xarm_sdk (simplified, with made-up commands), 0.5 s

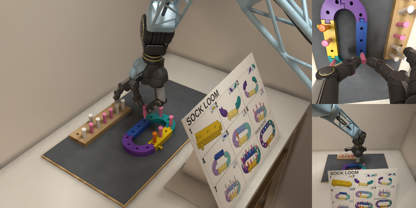R 785 -277 100, 13 0 -99, 99 0 13, 9, tips 0 -18 176, 30 95 176, 0 15 178, -30 99 175. Base. Camera 205 522 823, 45 -67 -59, -82 -57 2
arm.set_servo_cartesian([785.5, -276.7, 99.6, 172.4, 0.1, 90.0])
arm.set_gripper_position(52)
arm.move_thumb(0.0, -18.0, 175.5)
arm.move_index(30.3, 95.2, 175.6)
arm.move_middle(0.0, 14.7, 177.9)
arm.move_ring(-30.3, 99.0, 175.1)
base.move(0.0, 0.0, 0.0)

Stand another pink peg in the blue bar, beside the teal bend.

arm.set_servo_cartesian([784.4, -274.1, 88.8, 172.4, 0.2, 90.1])
arm.set_gripper_position(0)
arm.move_thumb(0.0, -9.8, 172.0)
arm.move_index(30.3, 95.3, 175.5)
arm.move_middle(0.0, 3.5, 173.7)
arm.move_ring(-30.3, 98.9, 175.2)
